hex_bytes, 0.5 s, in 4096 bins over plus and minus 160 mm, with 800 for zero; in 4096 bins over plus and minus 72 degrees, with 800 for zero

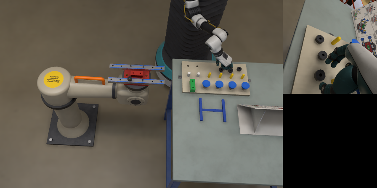R 548 1603 1068, 0 100 1, 92 1 -39, 43, tips 15 18 124, 24 76 125, 6 76 125, -10 40 66, -21 39 60. Base. Camera 2524, 2 88 47, 100 -2 0

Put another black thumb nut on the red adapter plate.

80A81682B7FF7F97F78B9800800800800800800800800800800800800800800800800800800
